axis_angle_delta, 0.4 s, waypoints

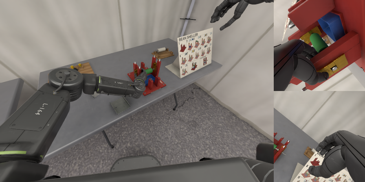R 531 -361 1159, 28 10 -96, 90 33 29, 35, tips 12 15 104, 18 63 105, 3 63 105, -11 64 102, -23 65 92. L 637 -62 843, 90 38 -21, -38 92 5, 21, tips 12 -22 104, 17 -56 105, 4 -55 105, -10 -53 102, -23 -53 91. Base. Camera 130 -9 1268, 64 -6 -77, -9 -100 0

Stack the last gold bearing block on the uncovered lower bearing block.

right position: 0.0 0.0 0.0; rotation: -1.00 -0.01 0.06 0.1; gripper: 3.5; thumb: 0.0 0.0 0.0; index: 0.0 0.0 0.0; middle: 0.0 0.0 0.0; ring: 0.0 0.1 0.0; little: 0.0 0.0 0.0
left position: 0.0 0.0 0.0; rotation: 0.87 0.42 -0.25 0.1; gripper: 2.6; thumb: 0.0 0.3 0.0; index: 0.0 -0.3 0.0; middle: 0.0 -0.3 0.0; ring: 0.0 -0.2 0.0; little: 0.0 -0.3 0.0
base: 0.0 0.0 0.0
